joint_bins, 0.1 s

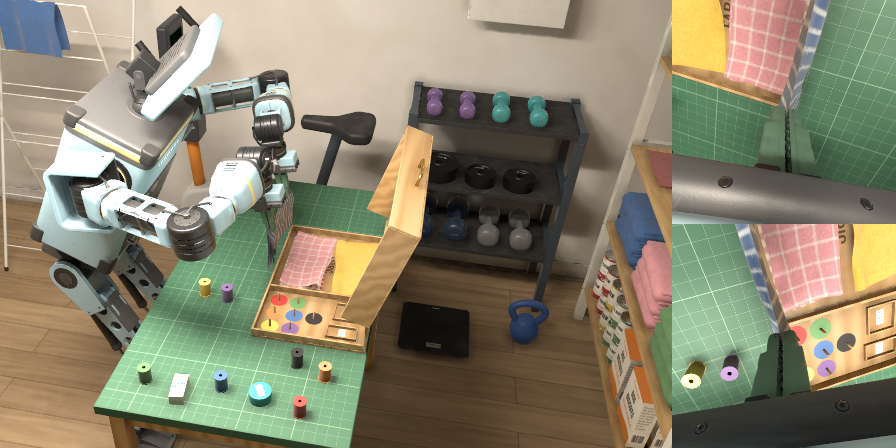R joints 119 30 -85 114 85 -93 -6, 464 -86 193, 21 2 -98, 98 0 21, 2. L joints 122 31 -88 115 -95 92 -6, 461 96 195, 22 1 -97, -97 0 -22, 2. Torso joints 426. Base. Camera 849 -1573 1280, -11 81 -57, 98 17 4

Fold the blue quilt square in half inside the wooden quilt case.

127 127 128 119 123 132 120 0 128 126 127 119 124 127 120 11 128 128 128 128
